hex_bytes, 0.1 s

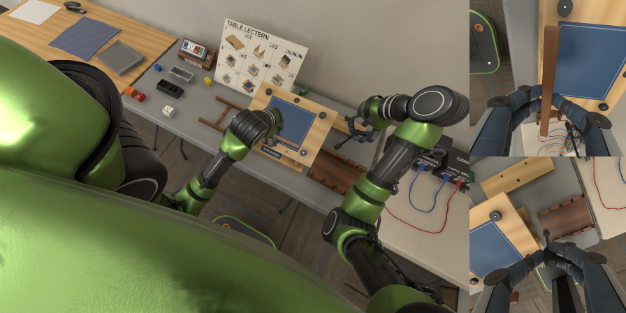R 388 549 335, 9 99 9, 65 2 -76, 6, tips 0 -12 143, 12 10 145, -12 13 145. L 147 616 359, 34 93 13, 48 -29 82, 7, tips 0 12 143, 12 -12 146, -12 -13 146. Base. Camera 1603, 0 91 41, 100 0 0

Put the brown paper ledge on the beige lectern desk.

81B800813800800800FFF8008008008008008008008008007FB815814800800800FFF80080080080080080080080080080B7FB800
